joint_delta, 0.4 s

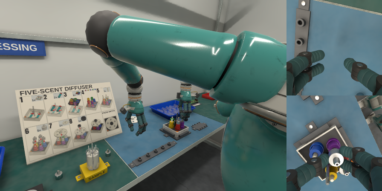R joints 93 54 -89 105 -84 74 97, 423 -130 110, -6 3 -100, -88 48 7, 13, tips 0 -15 145, 12 15 146, -12 15 146. L joints 105 52 -110 94 -71 61 62, 469 168 93, -6 -2 -100, 99 15 -6, 29, tips 0 24 146, 12 -23 147, -12 -23 147. Torso joints 485. Base. Camera 2 522 436, 74 -61 -28, -63 -78 5

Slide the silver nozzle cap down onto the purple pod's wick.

R500500500500500500500487t500510495i500492497m500490496 L438575495449482501323499t500500500i500500501m500500501 B500500500
